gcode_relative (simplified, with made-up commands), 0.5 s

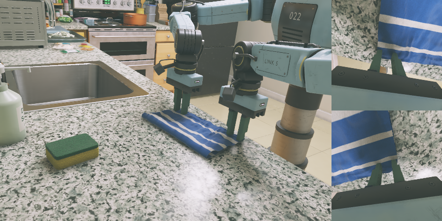R 407 -48 928, 0 0 -100, 37 -93 0, 24. L 313 131 928, 1 0 -100, 37 -93 0, 24. Camera 684 697 1255, -27 -88 -39, -96 26 8

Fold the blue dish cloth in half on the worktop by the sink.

T1 G91 G1 X-1.7 Y4.3 Z-1.3 A-0.1 B-0.1 C0.0 S19.0
T2 G91 G1 X2.1 Y-3.5 Z-1.0 A0.0 B0.0 C0.0 S19.5
